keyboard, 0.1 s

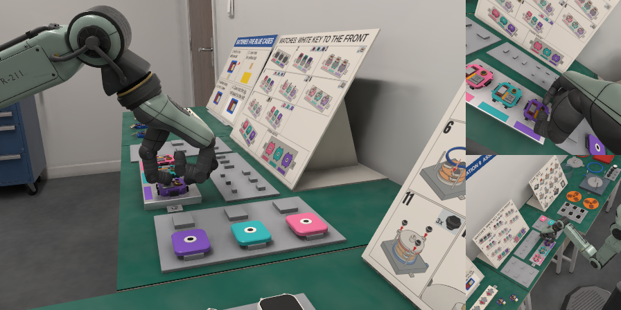R -97 227 592, -15 99 6, 96 13 26, 8, tips 22 36 129, 24 73 131, 8 52 84, -13 49 75. Camera 1050, -1 28 96, 100 3 0

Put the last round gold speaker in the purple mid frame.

> d1 x3
